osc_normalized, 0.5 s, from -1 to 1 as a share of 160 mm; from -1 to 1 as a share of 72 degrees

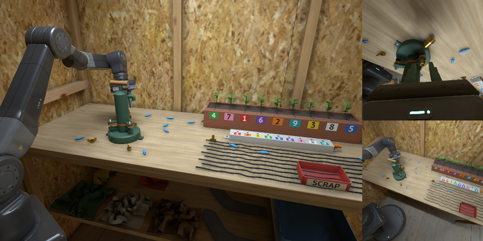R 634 212 989, -12 -36 -92, 96 -27 -2, 32. Base. Camera 32 -677 1341, 69 62 -38, 67 -74 0

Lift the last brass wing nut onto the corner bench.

[-0.010, -0.031, -0.004, -0.019, -0.009, -0.038, 0.42, 0.000, 0.000, 0.000]
